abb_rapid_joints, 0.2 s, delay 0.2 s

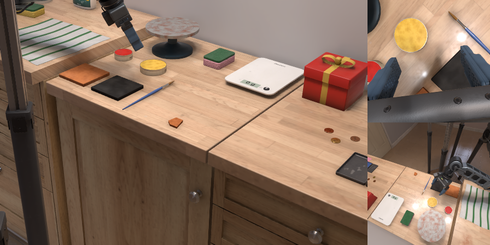R joints 19 72 77 117 121 92 -47, 469 -537 127, 5 -44 -90, -99 -14 1, 94. Torso joints 322. Camera -1097 -488 740, 86 -11 -50, -12 -99 2
MoveAbsJ [19.3,71.7,76.7,117.3,120.7,91.9,-47.1], vmax, fine, tool0;
g_MoveTo 94.0;
Set_torso [322.1];

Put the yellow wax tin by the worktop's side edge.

MoveAbsJ [21.5,69.8,79.9,108.9,128.0,90.4,-52.5], vmax, fine, tool0;
